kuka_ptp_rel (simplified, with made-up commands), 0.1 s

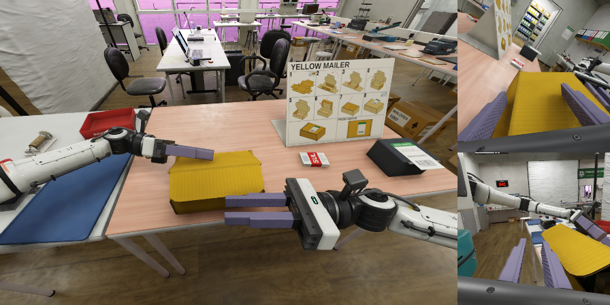R joints 51 68 -80 131 -12 26 -96, 303 -4 941, 1 100 -3, 97 -1 -22, 29. L joints 67 49 -83 82 -17 57 -56, 497 57 898, -4 -99 -16, -75 -8 66, 104. Torso joints 267. Base. Head 0 44. Camera 152 0 1239, 72 0 -70, 0 -100 0

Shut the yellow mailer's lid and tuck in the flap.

R: PTP_REL {A1 0.00, A2 -0.33, A3 -0.07, A4 -0.07, A5 -0.18, A6 -0.26, A7 0.08}
L: PTP_REL {A1 0.06, A2 0.09, A3 0.02, A4 0.06, A5 -0.01, A6 0.04, A7 0.07}
